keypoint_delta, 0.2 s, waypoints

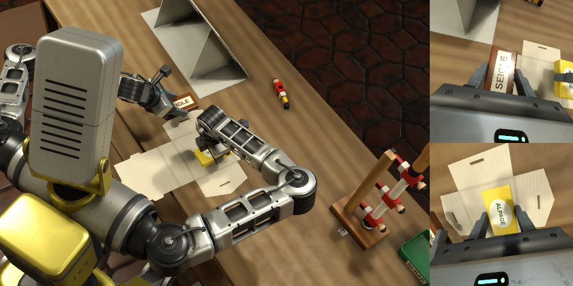R 113 1227 751, 10 98 18, 49 10 -86, 55. L 8 1212 897, 61 72 34, 50 -1 -87, 57. Base. Camera 1284, 8 84 53, 100 -10 0

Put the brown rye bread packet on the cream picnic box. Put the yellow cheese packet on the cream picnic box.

R500508501505501491495499509 L500500500495499508505499491 B500500500
